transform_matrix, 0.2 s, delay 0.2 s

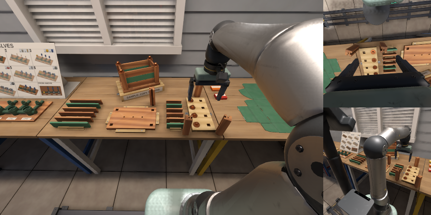R 399 -23 1124, 0 0 -100, 0 100 0, 110. Base. Camera 14 151 1446, 71 1 -71, 1 -100 0
matrix: -1.000 0.000 0.000 0.399 0.000 1.000 0.000 -0.023 0.000 0.000 -1.000 1.124; gripper: 0.110
base: 0.000 0.000 0.000

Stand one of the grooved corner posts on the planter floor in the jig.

matrix: -0.999 -0.044 0.000 0.400 -0.044 0.999 0.000 -0.029 0.000 0.000 -1.000 1.132; gripper: 0.070
